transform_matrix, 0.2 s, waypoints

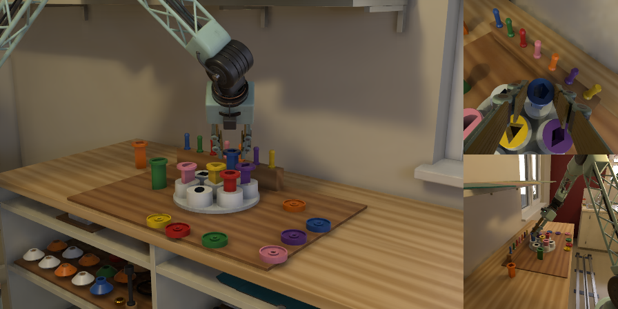R 598 -539 1013, 50 39 -77, 60 -80 -1, 49. Base. Camera -573 -1493 1423, 75 61 -27, 63 -78 0
matrix: 0.617 0.605 0.504 0.598 0.462 -0.797 0.391 -0.539 0.638 -0.008 -0.770 1.013; gripper: 0.049
base: 0.000 0.000 0.000

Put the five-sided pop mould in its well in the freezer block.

matrix: 0.617 0.603 0.505 0.598 0.461 -0.797 0.389 -0.539 0.637 -0.007 -0.771 0.995; gripper: 0.040
